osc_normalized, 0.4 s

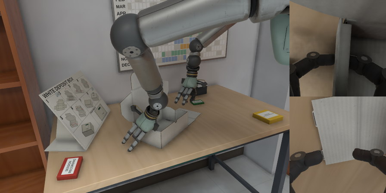R 530 -248 65, 1 20 -98, 4 98 20, 40, tips 0 -30 129, 23 103 129, 0 28 131, -23 103 129. L 584 133 20, 50 -2 -87, -1 -100 1, 4, tips 0 12 127, 23 -78 145, 0 -10 129, -23 -89 140. Base. Camera 46 733 511, 59 -72 -35, -79 -62 -6

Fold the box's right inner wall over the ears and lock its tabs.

[0.037, -0.063, -0.278, -0.129, 0.007, 0.036, 0.36, 0.000, 0.000, 0.000, 0.000, 0.000, 0.000, 0.000, 0.000, 0.000, 0.000, 0.000, 0.000, 0.000, 0.000, 0.000, 0.000, 0.000, 0.000, 1.00, 0.000, 0.000, 0.000, 0.000, 0.000, 0.000, 0.000, 0.000, 0.000, 0.000, 0.000, 0.000, 0.000, 0.000, 0.000]
